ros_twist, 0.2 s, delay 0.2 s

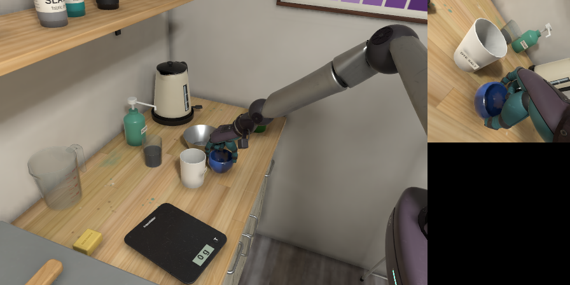R 576 -380 49, 2 -20 -98, 100 7 0, 50, tips 15 2 125, 15 90 126, 6 44 72, -10 40 63, -21 40 57. Camera 325 434 681, 27 -78 -56, -93 -36 5

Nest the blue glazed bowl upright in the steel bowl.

twist: {linear: {x: -0.059, y: -0.038, z: 0.166}, angular: {x: 0.00, y: 0.00, z: -0.10}}
gripper: {position: 0.036}
thumb: {thumb_x: 0.000, thumb_y: 0.000, thumb_z: 0.000}
index: {index_x: 0.000, index_y: 0.000, index_z: 0.000}
middle: {middle_x: 0.000, middle_y: 0.000, middle_z: -0.007}
ring: {ring_x: 0.000, ring_y: 0.000, ring_z: -0.006}
little: {little_x: -0.003, little_y: 0.000, little_z: -0.007}
